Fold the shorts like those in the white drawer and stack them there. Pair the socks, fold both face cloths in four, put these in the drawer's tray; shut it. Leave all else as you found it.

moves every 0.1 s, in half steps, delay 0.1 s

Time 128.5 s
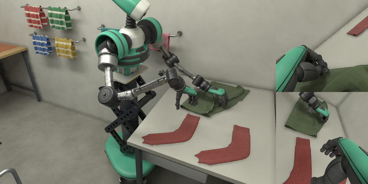C529 R558642478500600500584500554069t515504624i521589625m504589625r487589622l473590609e464629474 L633682531540588475425547547000t515441619i524455621m504451624r487449622l473447609e562646633

L526500517
L526500517t497514505i501498501m500499500
L526500519
L526500519t496514505i502498501
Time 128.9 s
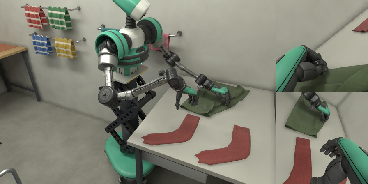C529 R558642478500600500584500554069t515504624i521589625m504589625r487589622l473590609e464629474 L640682535540588475425547547000t515442620i524452622m504450625r487449622l473447609e564644635

L526498519i502498502m500499501e514486511
L521498516
L514498511t495513504
L507502507t495513504
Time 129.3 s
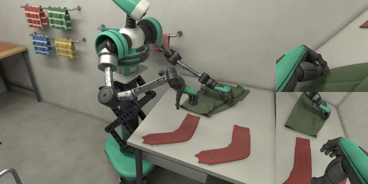C529 R558642478500600500584500554069t515504624i521589625m504589625r487589622l473590609e464628474 L644682538540588475426547547000t515443620i525452623m504451625r487449622l473447609e566642637

L503500504i501498501
Lm499499501
Li502498501
Lt494512504
Lt495512504
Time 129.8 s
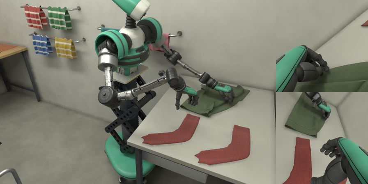C529 R558642478500600500584500554069t515504624i521589625m504589625r487589622l473590609e464629474 L645682539540588475426547547000t515444621i526452623m503452625r487449622l473447609e567642637

Li501498501
L500500498
Lm500497501
L500500500i500499500
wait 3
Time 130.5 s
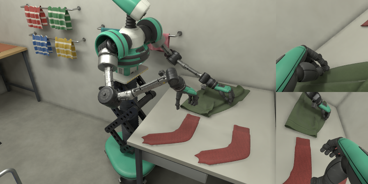C529 R558642478500600500584500554069t515504624i521589625m504589625r487589622l473590609e464629474 L645682539540588475426547547000t515446621i527450624m503452625r487449622l473447609e567642637

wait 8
Lt495509502
hold
hold
Li499500500
hold
L493488497498498502500
L485476495499494504500i501500500
L476466490499490506500
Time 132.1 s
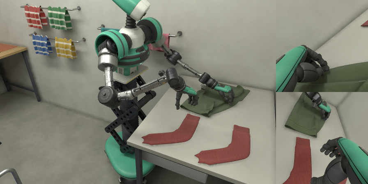C529 R558642478500600500584500554069t515504624i521589625m504589625r487589622l473590609e464629474 L645682539539588475425547547000t515447621i526450624m503452624r487449622l473447609e567642637

L467460488500488508500m499497501
L463460489498486509500
L461468489498486509500
L459480490498488509500
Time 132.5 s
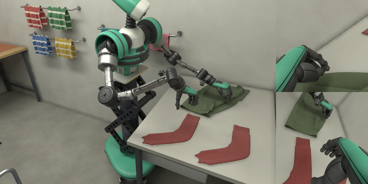C529 R558642478500600500584500554069t515504624i521589625m504589625r487589622l473590609e464628474 L638674537537590477419543539000t515447621i527451624m503453624r487449622l473447609e565643636

L457490490498488509500
L451496491496486509500
L447500492494486509500e482516489
L446500492494488509500
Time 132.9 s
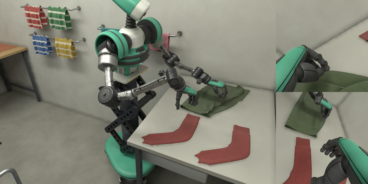C529 R558642478500600500584500554069t515504624i521589625m504589625r487589622l473590609e464629474 L629671535533592478413538530000t515447621i527451624m503452624r487449622l473447609e562646633

L444500493496488509500i499500500
L446500494496486509500
L453502497496488509500
L457512500495492507500t495508502
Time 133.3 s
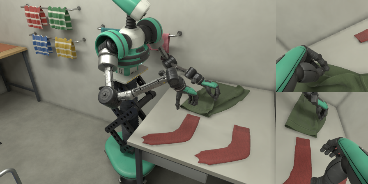C529 R558642478500600500584500554069t515504624i521589625m504589625r487589622l473590609e464629474 L617672534529593477408533520000t515447621i526451624m503452624r487449622l473447609e557650631

L462524503
L474536505500498502500
L489544504
L507540503
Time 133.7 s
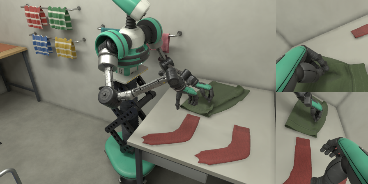C529 R558642478500600500584500554069t515504624i521589625m504589625r487589622l473590609e464629474 L609676534527593476406531515000t514448621i526451624m503452624r487449622l473447609e552652632

L517528503i501500500
L515514503m499497502
hold
Li500499500
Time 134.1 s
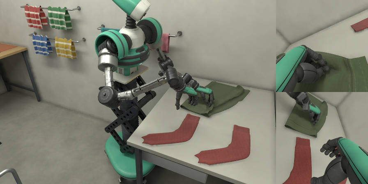C529 R558642478500600500584500554069t515504624i521589625m504589625r487589622l473590609e464629474 L611683535526594477406530515000t514448621i526451624m503452624r487449622l473447609e551652632

Lt497494497i498507498m500501500r500504500l500504500
Lt501479487i495515494m501505497
L506500501t503470478i495519491m502508495
L512502500t505473480i498519490
